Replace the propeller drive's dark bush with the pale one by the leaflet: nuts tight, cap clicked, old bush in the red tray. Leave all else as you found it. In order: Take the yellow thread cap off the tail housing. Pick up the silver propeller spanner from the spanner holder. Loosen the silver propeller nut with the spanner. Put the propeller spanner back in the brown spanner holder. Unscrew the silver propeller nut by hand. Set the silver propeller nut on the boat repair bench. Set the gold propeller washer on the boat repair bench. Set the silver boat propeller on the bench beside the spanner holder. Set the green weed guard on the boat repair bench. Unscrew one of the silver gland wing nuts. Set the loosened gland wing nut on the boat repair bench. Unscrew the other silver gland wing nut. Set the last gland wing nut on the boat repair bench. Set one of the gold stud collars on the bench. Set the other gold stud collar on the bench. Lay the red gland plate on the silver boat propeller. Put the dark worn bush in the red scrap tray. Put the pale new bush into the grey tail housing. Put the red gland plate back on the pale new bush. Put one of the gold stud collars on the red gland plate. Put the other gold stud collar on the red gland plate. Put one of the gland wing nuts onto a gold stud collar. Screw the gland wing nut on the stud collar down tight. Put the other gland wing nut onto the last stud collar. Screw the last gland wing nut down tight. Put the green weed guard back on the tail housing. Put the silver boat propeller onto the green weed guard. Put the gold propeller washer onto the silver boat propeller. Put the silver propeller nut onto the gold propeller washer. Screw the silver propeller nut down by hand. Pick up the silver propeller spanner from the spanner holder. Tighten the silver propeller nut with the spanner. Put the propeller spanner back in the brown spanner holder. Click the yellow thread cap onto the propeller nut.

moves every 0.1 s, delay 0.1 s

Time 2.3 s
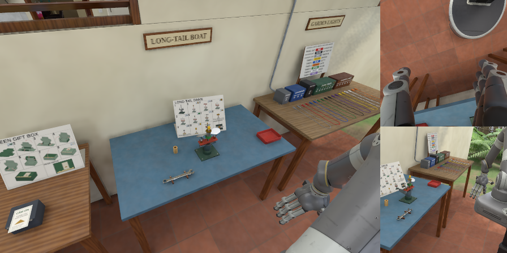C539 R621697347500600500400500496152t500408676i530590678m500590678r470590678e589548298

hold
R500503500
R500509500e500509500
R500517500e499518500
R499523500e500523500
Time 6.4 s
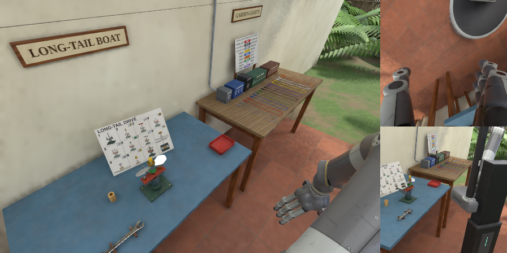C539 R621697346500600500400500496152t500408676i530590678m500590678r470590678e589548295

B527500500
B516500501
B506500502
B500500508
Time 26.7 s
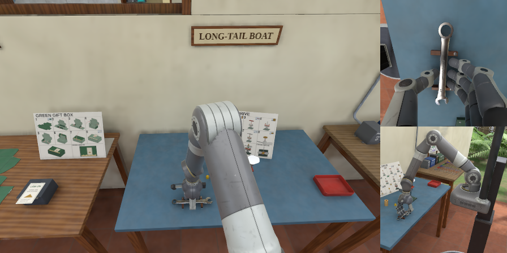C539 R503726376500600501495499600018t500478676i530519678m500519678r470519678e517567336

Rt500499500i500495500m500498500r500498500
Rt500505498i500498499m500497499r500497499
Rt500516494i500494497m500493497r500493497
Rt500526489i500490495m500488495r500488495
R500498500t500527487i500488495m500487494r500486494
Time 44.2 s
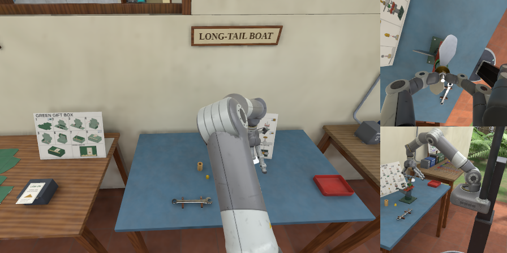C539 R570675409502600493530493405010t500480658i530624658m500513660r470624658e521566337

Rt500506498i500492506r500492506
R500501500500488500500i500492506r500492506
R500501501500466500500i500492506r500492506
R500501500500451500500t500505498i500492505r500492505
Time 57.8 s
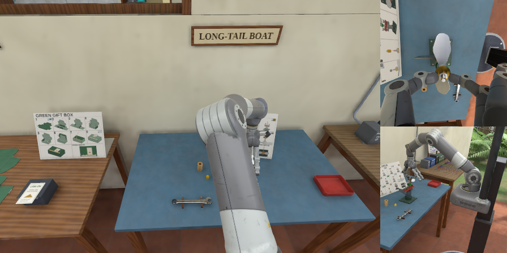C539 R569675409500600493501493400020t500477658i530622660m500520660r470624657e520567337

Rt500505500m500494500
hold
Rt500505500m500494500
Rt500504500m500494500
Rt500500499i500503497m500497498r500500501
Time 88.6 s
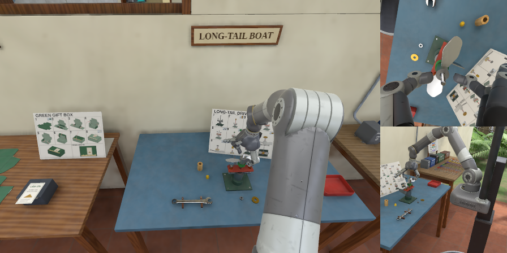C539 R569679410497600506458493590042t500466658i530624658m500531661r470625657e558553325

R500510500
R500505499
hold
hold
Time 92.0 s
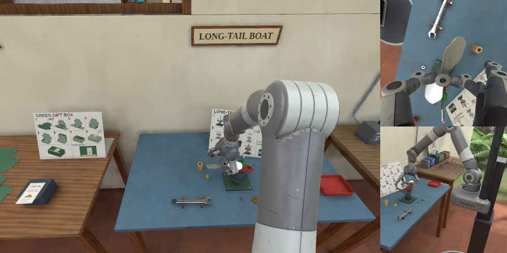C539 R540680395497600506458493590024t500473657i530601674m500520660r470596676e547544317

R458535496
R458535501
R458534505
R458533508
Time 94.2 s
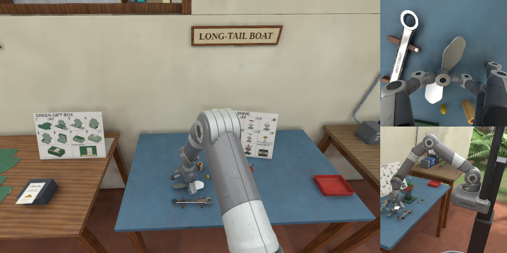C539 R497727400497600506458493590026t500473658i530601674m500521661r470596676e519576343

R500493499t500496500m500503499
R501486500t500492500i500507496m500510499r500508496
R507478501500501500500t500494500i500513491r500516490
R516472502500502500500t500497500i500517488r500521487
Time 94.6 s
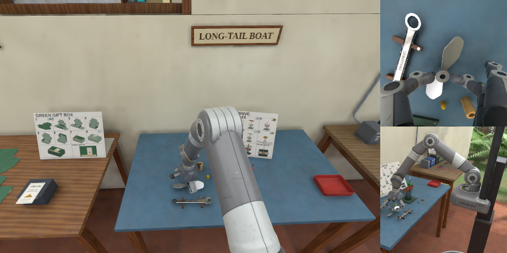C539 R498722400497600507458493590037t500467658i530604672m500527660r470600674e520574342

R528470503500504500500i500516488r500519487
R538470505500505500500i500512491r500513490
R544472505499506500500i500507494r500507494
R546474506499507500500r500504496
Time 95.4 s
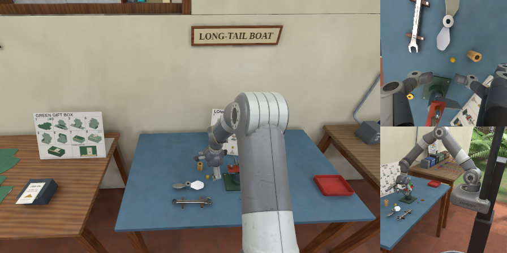C539 R532698404498600507476493597043t500466658i530622660m500532660r470624658e538558332

R547476506500508500500i500504496
R546476506499508500500
R546476506499507500500
R545479506500506500500
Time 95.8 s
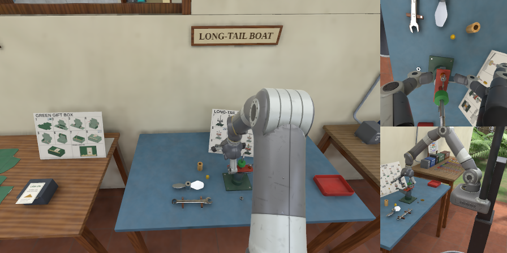C539 R550688407499600507486493599043t500466658i530622660m500532660r470625657e547554328

R539487505500505500500
R531496503
R519507503500502499500
R508514502
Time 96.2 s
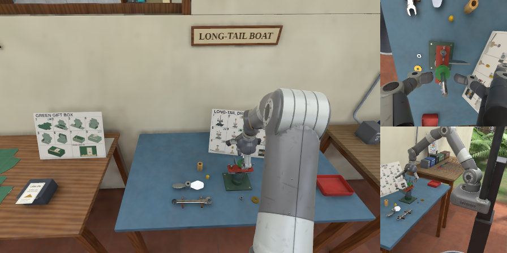C539 R567682409499600507493493600043t500466658i530622660m500532660r470625657e554553327

R501514500
R500510500
hold
R500502500
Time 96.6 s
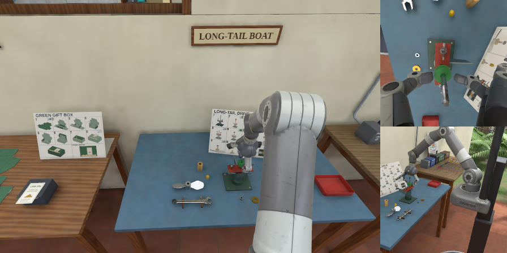C539 R569688410500600507494493600043t500466658i530622660m500532660r470625657e555556329

hold
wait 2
Rt500506500i500503497m500495500
hold
hold
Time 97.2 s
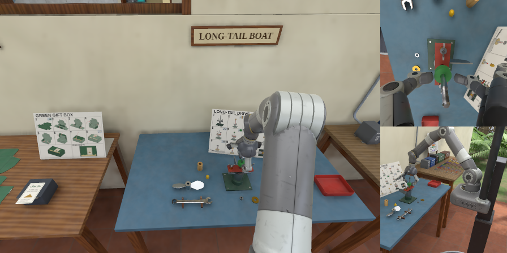C539 R569688410500600507494493600042t500466658i530622660m500532660r470625657e555556330

Rt500499500m500495500
Rm500495500
hold
Rt500501499i500503497m500499499r500499501
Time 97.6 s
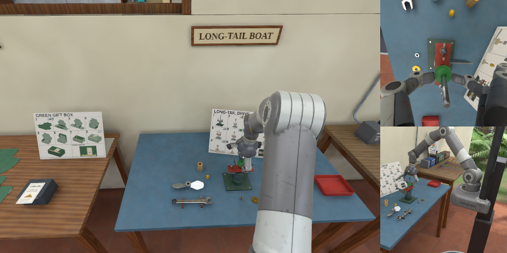C539 R569688410500600507494493600034t500469658i530621660m500527660r470625657e555556330

Rt500504499i500501499m500498499r500496504
R500498499i500498501r500493506
R500494500t500505499i500497502m500496499r500493506
R500486500i500497502r500494504
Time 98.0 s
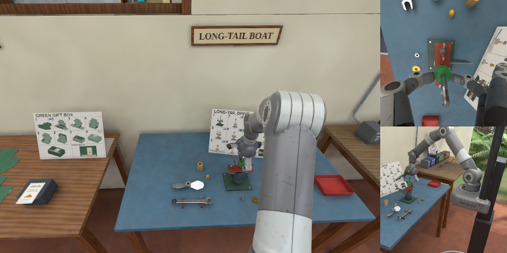C539 R569688409500600507494493600032t500470658i530619662m500525660r470622660e555556329

R500476500t500504499i500499501m500494498r500497502
R500469500t500505498i500499500m500493497r500497502
R500467500t500506498i500499500m500492497r500499501
R500467500i500498502r500499500
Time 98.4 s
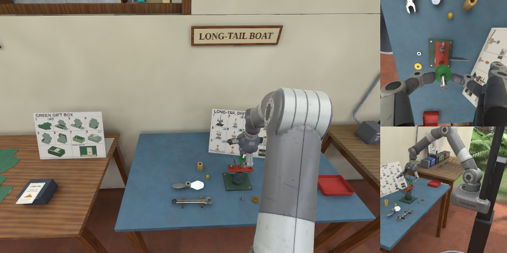C539 R569680409500600507494493600032t500470658i530612668m500525660r470611668e554552325

R500467500i500492505r500499500
R502471499i500492505
R507479497m500491496r500494503
R517494493i500495503r500492504
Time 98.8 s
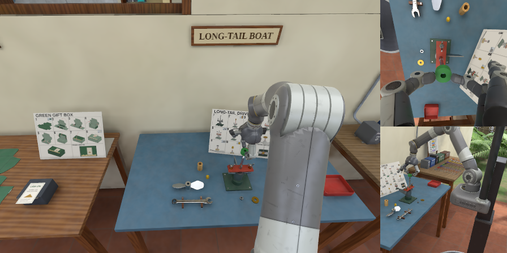C539 R570664409500600508494492600032t500471658i530606671m500526660r470608670e553547320

R529510488i500496502r500492504
R537522484i500496502r500493504
R540529482r500493503
R539533482i500497501
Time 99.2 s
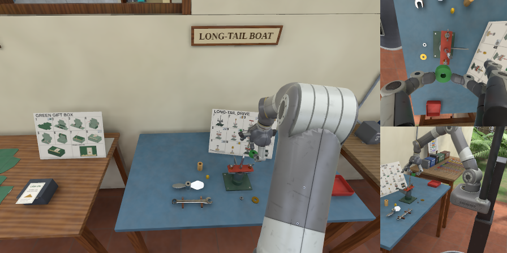C539 R579665406500600507494493600032t500471658i530601674m500526660r470601673e558547318

R539535482
R536538484
R531540486500501500500i500497501
R524541489
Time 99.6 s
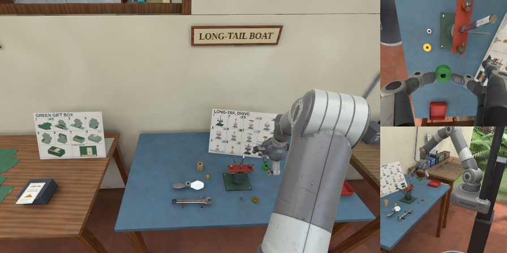C539 R598683397499600507494493600031t500471658i530597675m500526660r470594676e567552321

R516541492
R509544496
R504549499
R501550500
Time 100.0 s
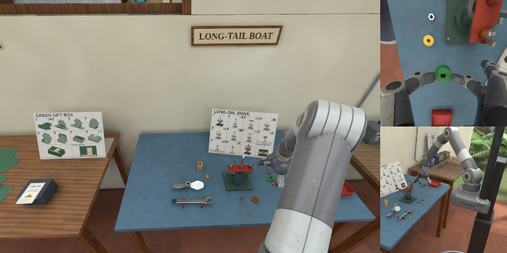C539 R606699394499600507495493600031t500471658i530595676m500526660r470594676e575562328

R499546500
R499537499
R499527500
R499517500
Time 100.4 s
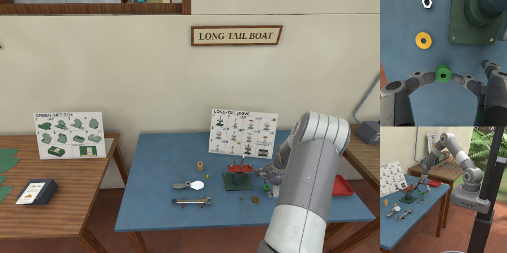C539 R606722393499600506495494600031t500471658i530595676m500526660r470594676e580574335

R500510500
R500505500
R500502500
hold
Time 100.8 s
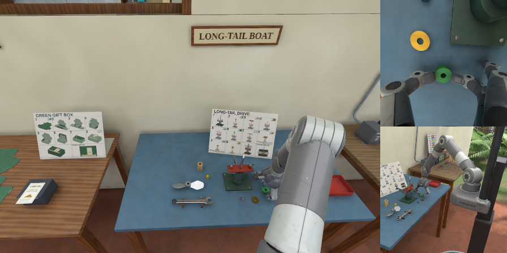C539 R606727394499600507495493600032t500471658i530595676m500526660r470594676e581578337

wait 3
Rt500502499m500495498
R500500500t500500501m500499500
Rt500498500m500502500
R500499500t500497500m500503500
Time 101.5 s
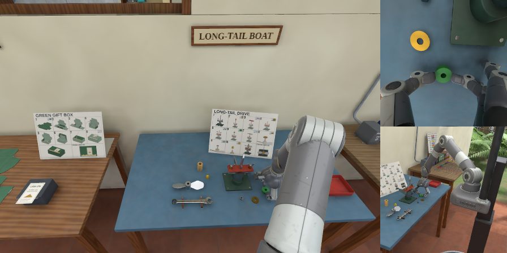C539 R606727394500600507495493600032t500471658i530595676m500526660r470594676e581578337

R500493500t500495500m500505500
R500486500t500492502i500511494m500510503r500511494
R500475500t500490510i500517491m500517516r500520489
R499466500t500485518i500517491m500511515
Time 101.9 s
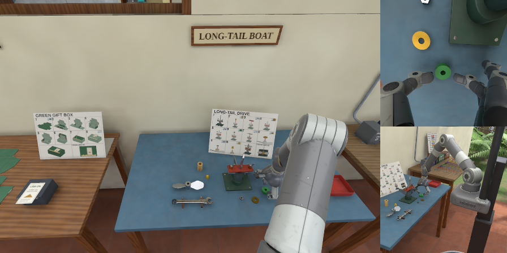C539 R606724394500600507495493600041t500467658i530596676m500531661r470596675e580576336

R498457502i500516489r500515491
R495453503499500500500i500514489m500504505r500512491
R491452505498500500500t500497503i500511491r500510492
R487452509i500508494r500507494
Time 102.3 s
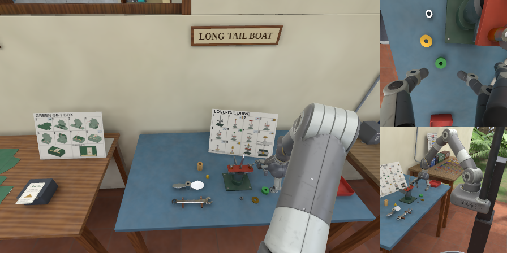C539 R605704395500600507495493600071t500451677i530619661m500545677r470619662e576564330

R482455512
R479459514498500500500r500502498
R474462517
R470464520498500500500
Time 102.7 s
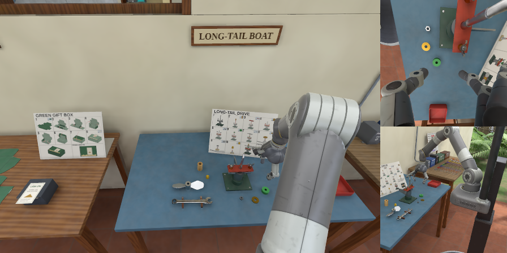C539 R597684400500600505495495600073t500451676i530625657m500547678r470624657e567555325

R467467522
R465470523498500501500
R464471524
R464472524
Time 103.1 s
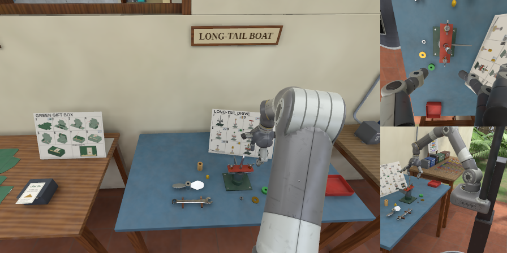C539 R582670409500600503495497600073t500451676i530625657m500547678r470624657e559552324

R465475523499499500500
R468480521
R471489519499500500500
R474497517
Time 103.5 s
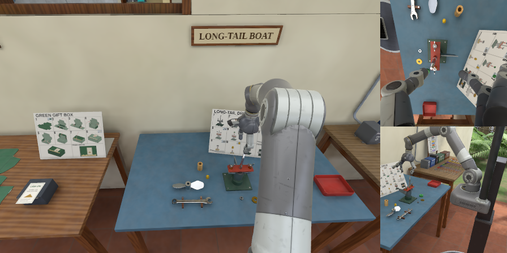C539 R568660418500600502494498600073t500451676i530625657m500547678r470624657e552553327

R478506515
R482516512499500500500
R487525509
R491533506
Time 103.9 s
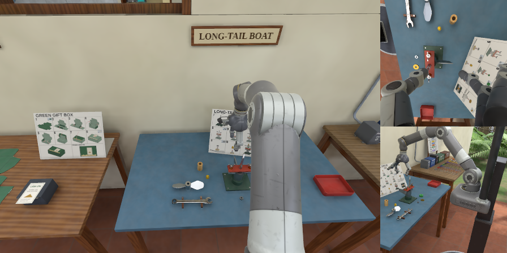C539 R557664425500600500495500600073t500451676i530625657m500547678r470624657e547558332

R495537503
R498536501
R499527500
R500516500
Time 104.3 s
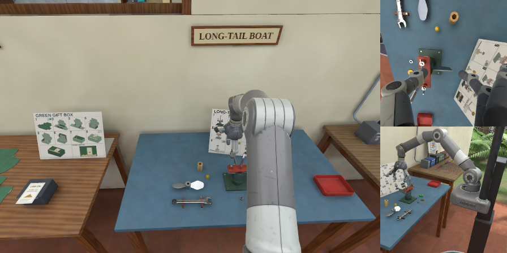C539 R555680426500600500495500600073t500451676i530625657m500547678r470624657e547565338

R500507500
R500503499
hold
hold
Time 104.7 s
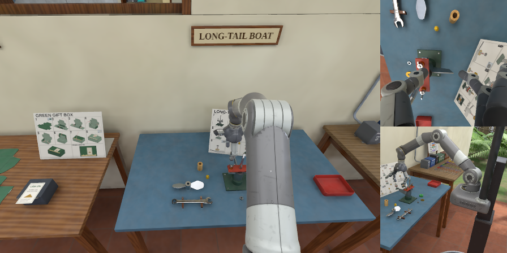C539 R555683426500600500495500600073t500451676i530625657m500547678r470624657e547566339

hold
hold
R501505501
R501510501
R501513500499500500500
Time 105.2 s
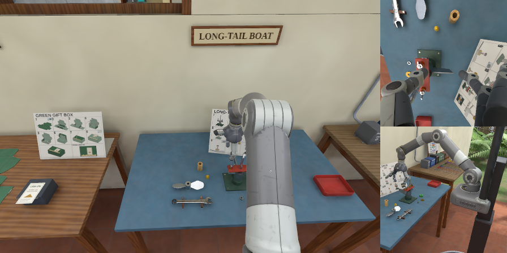C539 R555683426500600501494499600073t500451676i530625657m500547678r470624657e547567340

R501513500
R501512500
R499509499
R492504496
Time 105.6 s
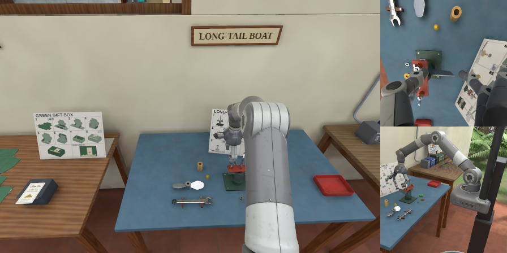C539 R556689426500600500494500600073t500451676i530625657m500547678r470624657e548570342

R485501492
R486499487
R492499482
R500500480
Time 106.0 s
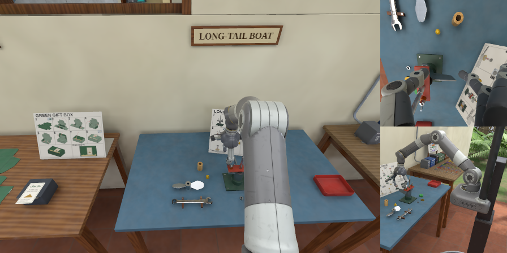C539 R551690423500600500494500600071t500453676i530625657m500547678r470624657e546567340

R508500481t500497500
R515500486
R520500492t500496501
R521500501
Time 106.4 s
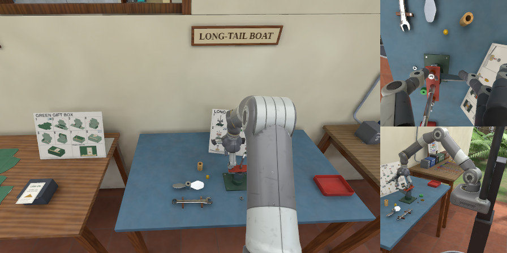C539 R554690416500600500495500600071t500453676i530625657m500547678r470624657e547562336

R519500508
R514500515t500499500
R507499519
R497499520t500502499
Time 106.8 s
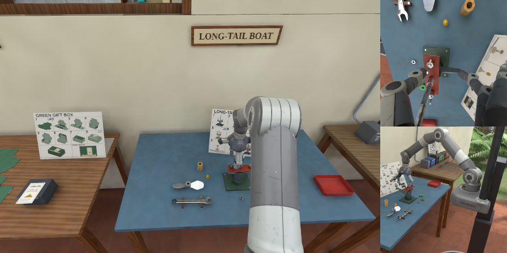C539 R561690418500600500495500600076t500448677i530625657m500547678r470624657e550565338

R490500517t500504499
R484500512t500505499
R480500506t500506499
R477500497t500505500
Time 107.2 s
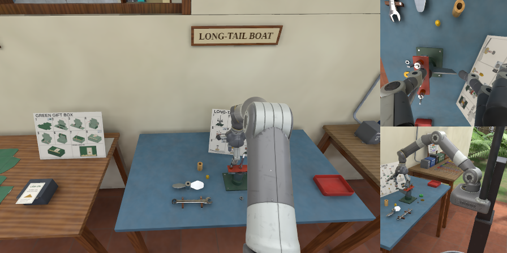C539 R559690425500600499494501600077t500447676i530625657m500547678r470624657e549570342

R480500489t500504500
R487499483
R495500480t500499500
R504500480
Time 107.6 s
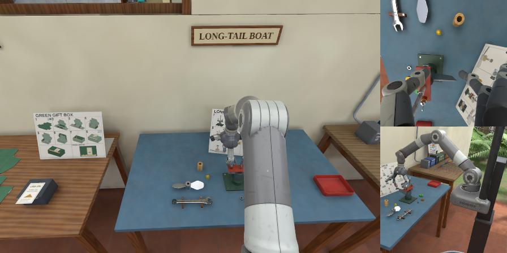C539 R551690422500600500494500600068t500456675i530625657m500547678r470624657e545566339

R511500482t500496501
R518500489t500495501
R522500496t500494501
R521500504t500495501
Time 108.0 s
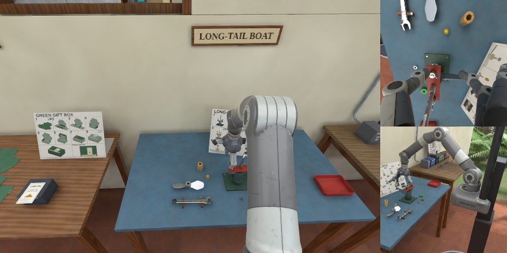C539 R555690416500600500495500600069t500455676i530625657m500547678r470624657e547562336

R517500512t500496500
R510500517
R503500519
R495499518t500502500
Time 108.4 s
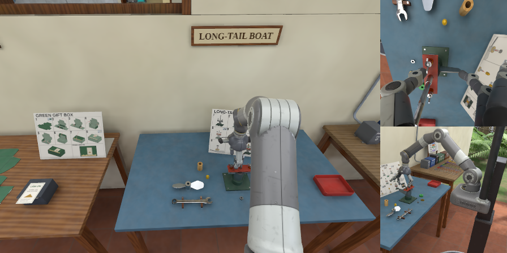C539 R561690419500600500495500600076t500448676i530625657m500547678r470624657e550566338

R487499516t500504500
R481499509t500505500
R479500502t500506499
R478500493t500505499
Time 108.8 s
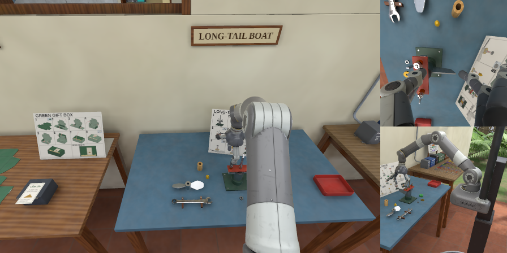C539 R557689426500600500494500600076t500448676i530625657m500547678r470624657e548570341

R481500486t500504499
R490500481t500501500
R499500479
R508500481t500497501
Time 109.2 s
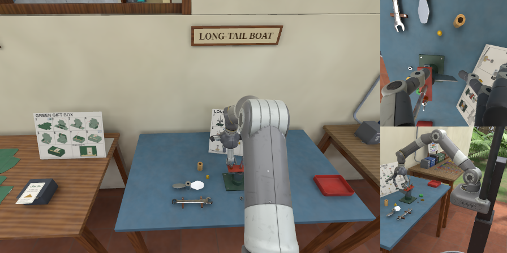C539 R551689421500600500494500600068t500456675i530625657m500547678r470624657e545566339

R514500485t500495501
R520500492t500494501
R522500500t500494501
R519500508
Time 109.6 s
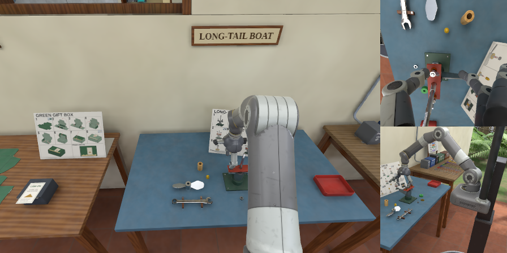C539 R556689415500600500495500600070t500453676i530625657m500547678r470624657e548562336

R515500514t500498500
R507500518
R499500519
R490500517t500503500
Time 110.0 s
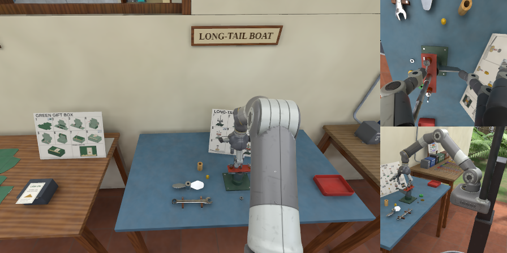C539 R561689421500600500495500600077t500447676i530625657m500547678r470624657e550566339

R483499513t500504500
R480499505t500505500
R477500498t500506499
R480500490
